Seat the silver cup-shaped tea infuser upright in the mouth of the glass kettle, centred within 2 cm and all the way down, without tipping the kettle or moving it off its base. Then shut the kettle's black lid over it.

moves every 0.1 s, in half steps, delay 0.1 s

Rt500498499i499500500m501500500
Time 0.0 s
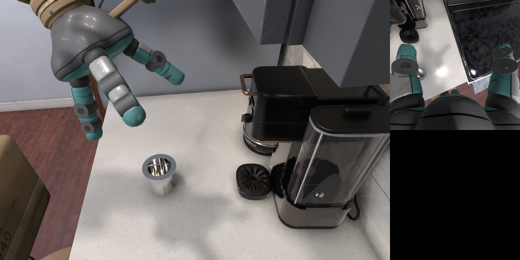C542 R478550317551578465439505421133t500420620i570540620m430540620e346480329

Rt500486490
Rt500485489i486492505m514492505
Rt500486490i490494505m510494505
Rt500493494
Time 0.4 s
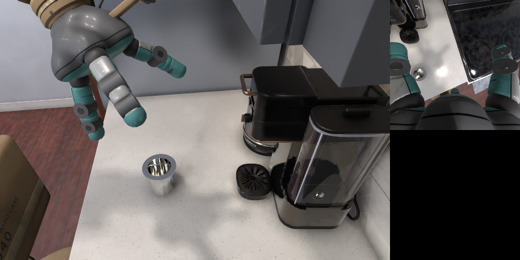C542 R478550317551578465439505421133t500406610i562536623m438536623e346480329

Ri492495503m508495503
Ri489494503m511494503
Ri488493503m512493503
Ri489494502m511494502
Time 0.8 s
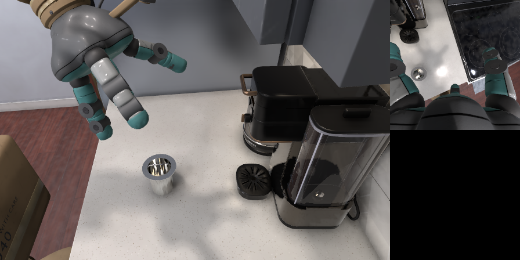C542 R478550317551578465439505421124t500404608i553530626m447530626e346480329

Ri489494501m511494501
Ri488493501m512493501
Ri490494500m510494500
Ri490494500m510494500
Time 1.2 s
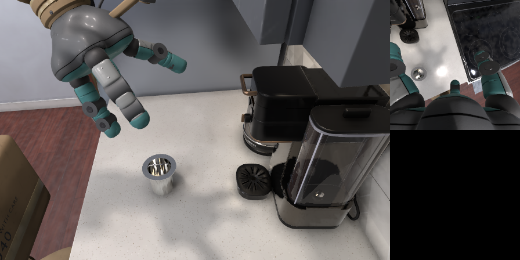C542 R478550317551578465439505421108t500404608i542524628m458524628e346480329

Ri489494499m511494499
R499504506496490501500i490494499m510494499
R496514512486474500500i490494498m510494498
R492522520477462502500i490494498m510494498
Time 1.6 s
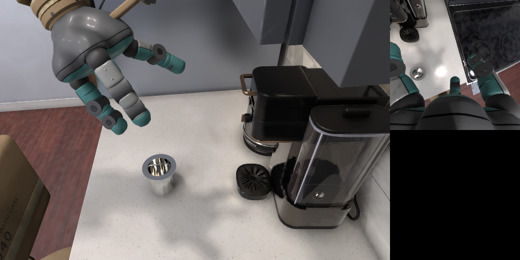C542 R477552318554577466446501416089t500404608i530517627m470517627e345480329

R491528526472452502500i490494497m510494497
R492532530470448502500i491495497m509495497
R492532530467448501500i491495497m509495497
R490532531467448501500
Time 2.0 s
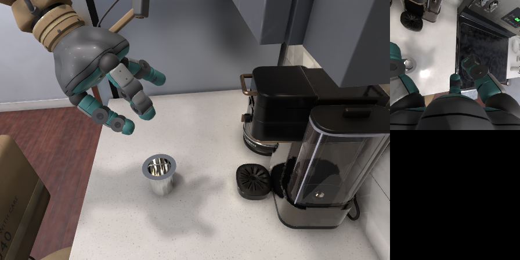C542 R476558323564571470476482405075t500404608i521512624m479512624e342480329

R490534531467448501500
R490536531465450503500
R490536531464450501500
R490536534464450501500
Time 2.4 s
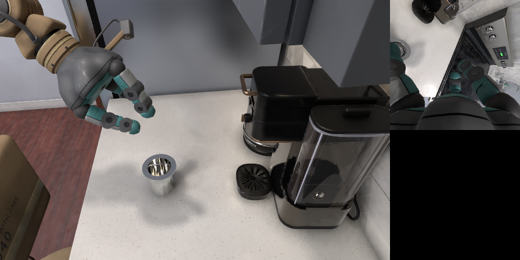C542 R474566331574564480517453413068t500404608i516509623m484509623e343480329

R488536535464452501500
R490538534461452500500
R490540534460452502500
R489540537461452503500
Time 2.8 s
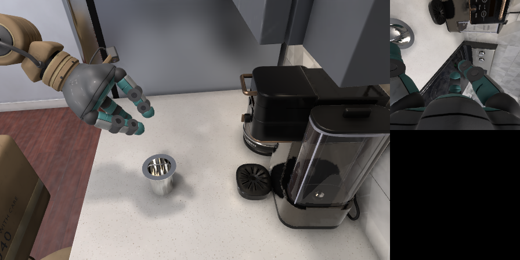C542 R471575339580560490544431442067t500404608i516509623m484509623e348480330

R489538537461454503500
R488538535461454503500
R488540535460454506500
R490534531465460505500
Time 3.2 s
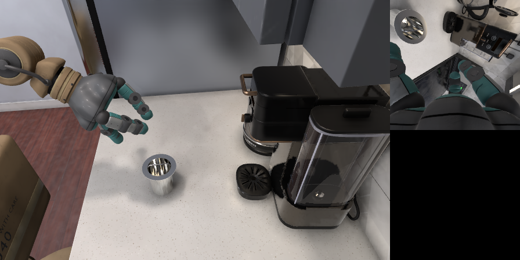C542 R469582346580559499558421478067t500404608i516509623m484509623e354480331

R493526525473470504500
R494516516485482503500
R497506507494492502500
hold
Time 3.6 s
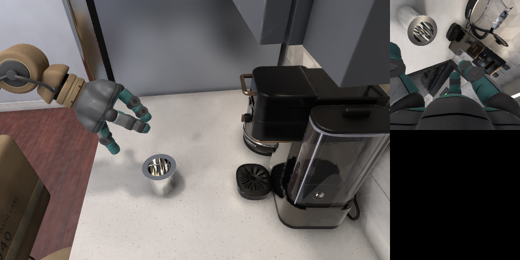C542 R468588351579561504561421503067t500404608i516509623m484509623e360481333

hold
hold
R500510500e499510498
R499526498e499528498
R500540500e500542500
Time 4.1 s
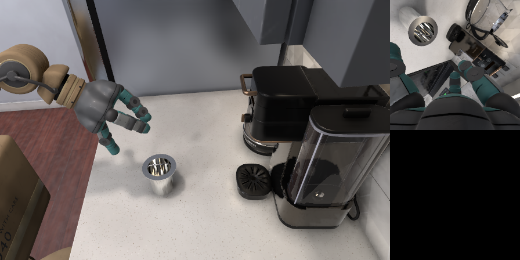C542 R468588351579562504561421504067t500404608i516509623m484509623e360482333

R500550500e508546501
R500552500e515544504
R500544500e506542501
R500540500e497542500
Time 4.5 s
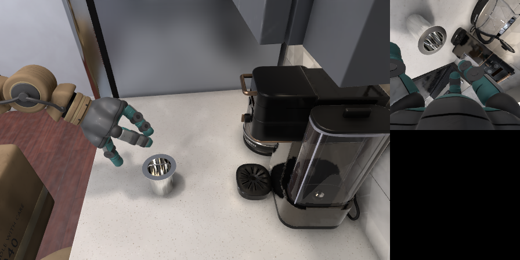C542 R468599351579561504561421503067t500404608i516509623m484509623e362491333

R499534498e490540497
R500520500e482532495
Re488514496
hold
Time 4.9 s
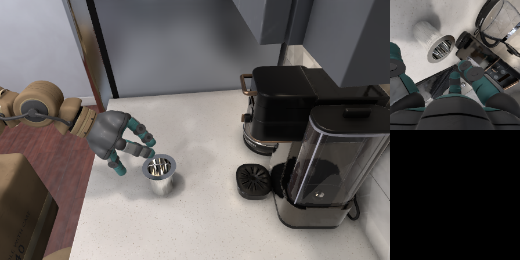C542 R468606351579562504562421503067t500404608i516509623m484509623e359500332

hold
hold
hold
R506520498501498504500
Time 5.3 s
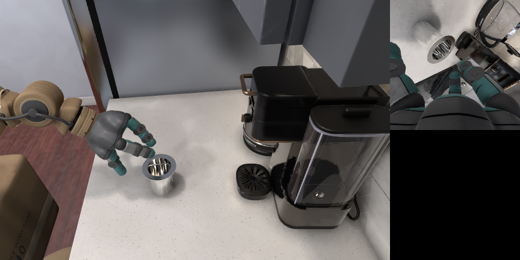C542 R468606351579562504561421503067t500404608i516509623m484509623e360500333

R515540497500496507500
R520546498500496510500
R516542498499496508500
R509534499
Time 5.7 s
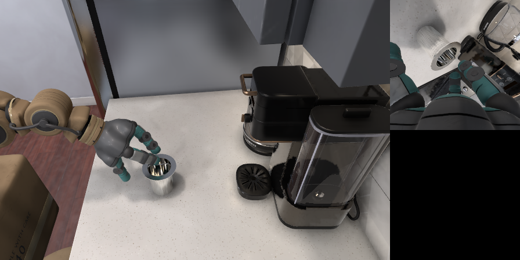C542 R470613350576565506565424505067t500404608i516509623m484509623e369502334

R506528501500498503500
R506522501
R504518499
hold
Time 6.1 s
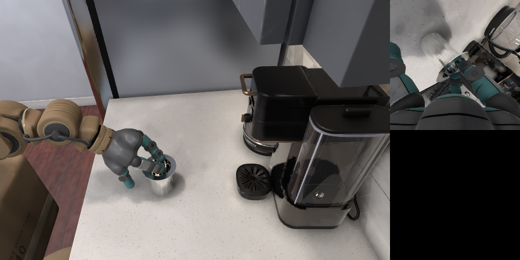C542 R472620350574567506566426506067t500404608i515509623m485509623e379505336

hold
Rm499501500
hold
R500500500i499500500m500500501
Ri494497497m506497497
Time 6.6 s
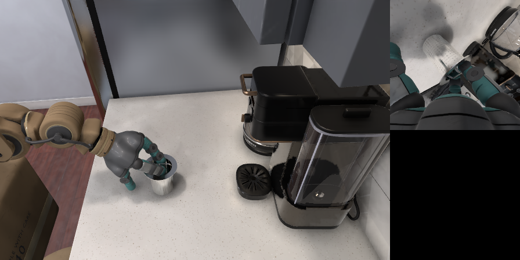C542 R472621350574567506567426506066t500404608i515509623m485509622e379505336

hold
Ri494497497m506497497
Ri494497497m506497497
Ri494497497m506497497
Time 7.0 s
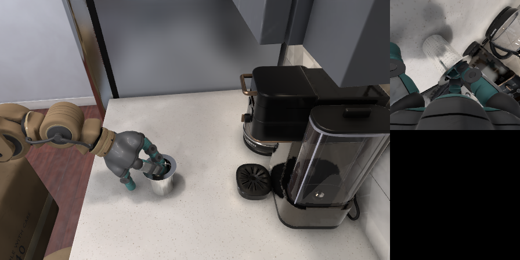C542 R472621350574567506567426506060t500404608i511506620m489506620e379505336

Ri494496496
Ri493496495m506497496
Ri492495494m507496495
hold
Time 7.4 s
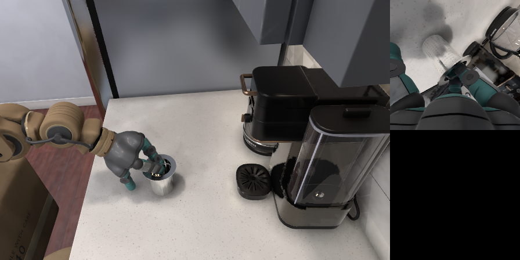C542 R472621350574567506567426506057t500404608i509505619m490506620e379505336

hold
R500494500
R501486502502500499500
R503470505500500497500
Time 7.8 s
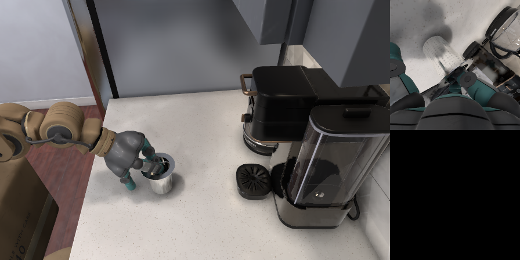C542 R472620350574567507567426506052t500404608i504502616m492505619e378505336

R507454507499502496500
R517438520501504494500
R526428538501508494500
R539428558500516493500
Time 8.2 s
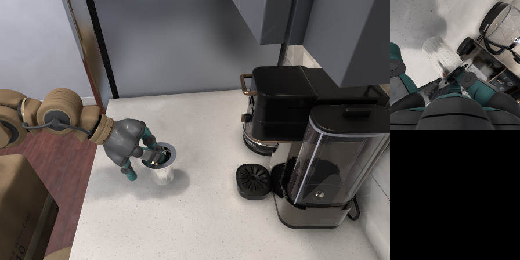C542 R475609354576565505565424504052t500404608i504502616m492505619e366501335

R547430574500520493500
R553428585500522493500
R554428587500524493500
R557430587500524493500
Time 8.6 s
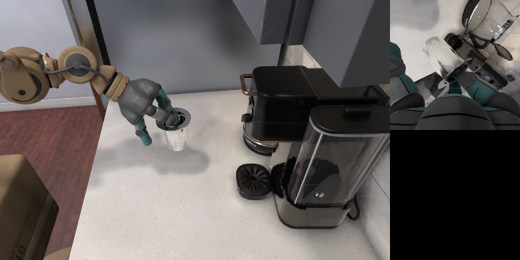C542 R485593370578562493562421495052t500404608i504502616m492505619e366502339

R563432583498524494500
R575440575499526496500
R585450565500526497500
R595466545502522499500
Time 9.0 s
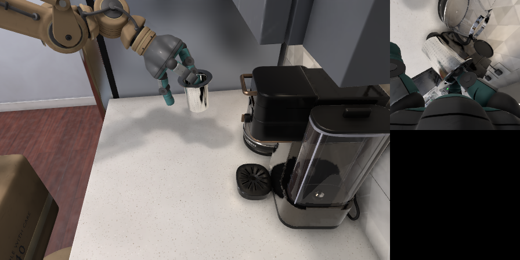C542 R498581385578560480558420485052t500404608i504502616m492505619e373505346

R602478526501520502500
R605488510502518503500
R601496505502516503500
R593500503501512502500
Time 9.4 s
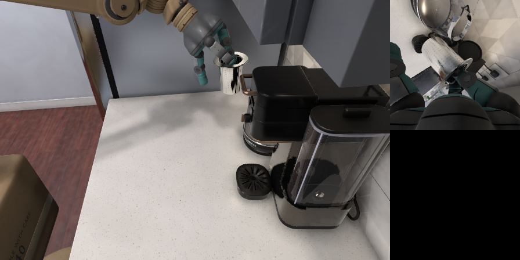C542 R520575393572562468556421475052t500404608i504502616m492505619e391515356

R584500502501508502500
R573500500
R563502499
R550502501
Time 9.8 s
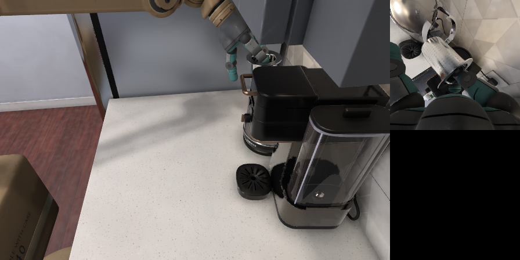C542 R540575393568563463556423470052t500404608i504502616m492505619e408532362

R536500502
R520500501
R510500498
R504498499
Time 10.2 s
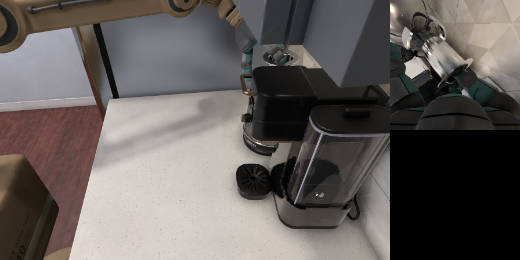C542 R547576394568563464556423470052t500404608i504502616m492505619e412538363

R500498500
hold
hold
hold
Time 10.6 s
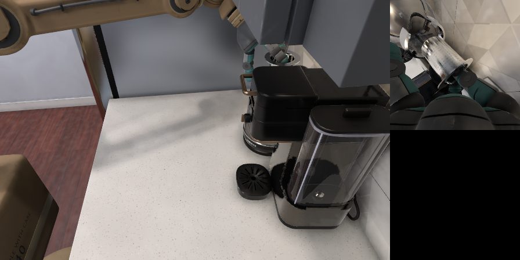C542 R547576394569563464556422471052t500404608i504502616m492505619e413539364

hold
R499504498
R500510497
R500516497501502502500
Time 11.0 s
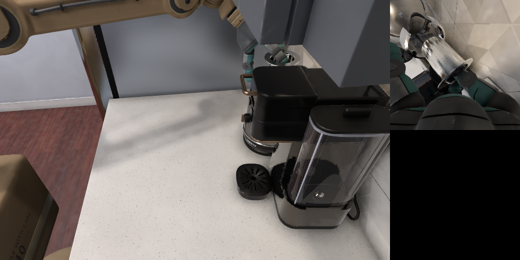C542 R547576394569563464556422471052t500404608i504502616m492505619e413539363

R498524497
R499532498503500505500
R499536498504500509500
R502540499505500511500
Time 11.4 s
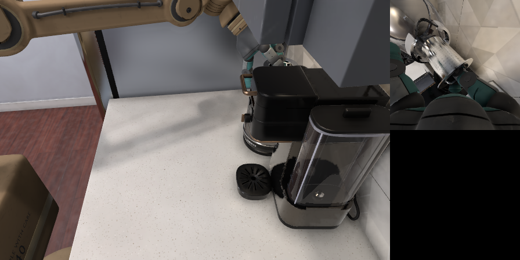C542 R547582393567565464557424469052t500404608i504502616m492505619e413539363

R502542499508500514500
R500542500509500516500
R500540500509500516500
R500536500506500513500
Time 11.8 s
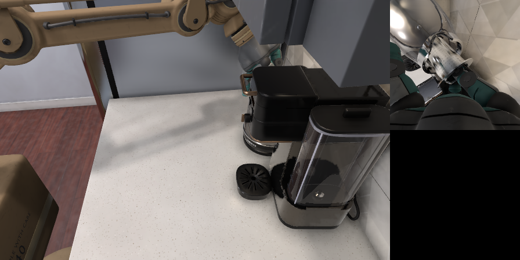C542 R547591393561573468564431466052t500404608i504502616m492505619e417544363

R499530498505500511500
R497524500505500507500
R497518500503500505500
R498512501
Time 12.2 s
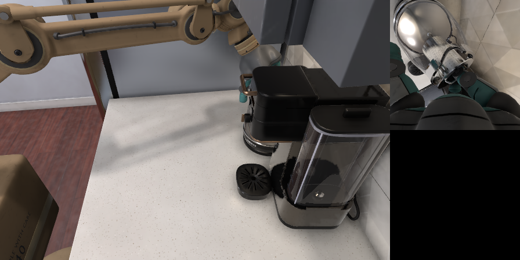C542 R547598393555578471569438463052t500404608i504502616m492505619e419548363

R500508500501500502500
hold
hold
hold
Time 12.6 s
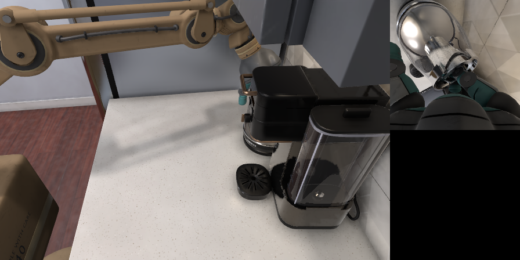C542 R547600393553580472570440462052t500404608i504502616m492505619e420549363

hold
Ri506503504m495503503
Rm494503503
hold
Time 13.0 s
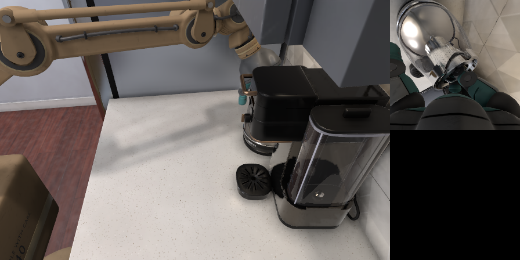C542 R547600393553580472570440462055t500404608i506503617m490506620e420549363

Ri506503503m494503502
Ri506503503m496502501
Ri506503503m498501501
Ri505503502
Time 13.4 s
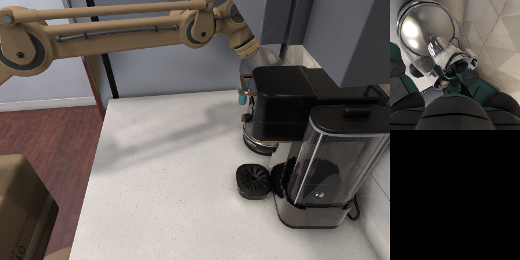C542 R547600393553580472570440462062t500404608i510506620m485509622e420549363

Rm501499500
hold
hold
R496488501
R492472503
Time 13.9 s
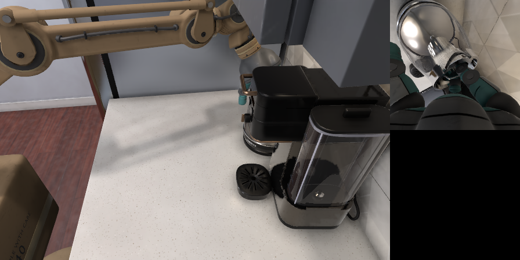C542 R547600393553580472570440462063t500404608i511506621m486508622e419548363

R491454504497502495500
R491442501493504490500
R492430496489508481500
R495420486484510474500
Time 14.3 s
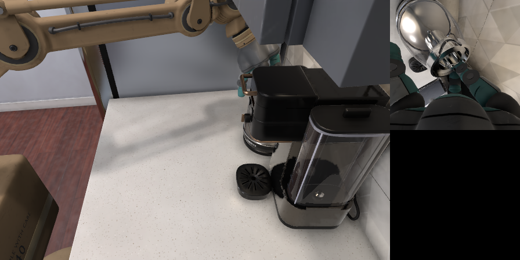C542 R546590394557576468566435463062t500404608i511506621m486508622e416543364

R500418473481512469500
R505426462481512469500
R508440463482510474500
R508454470486508480500
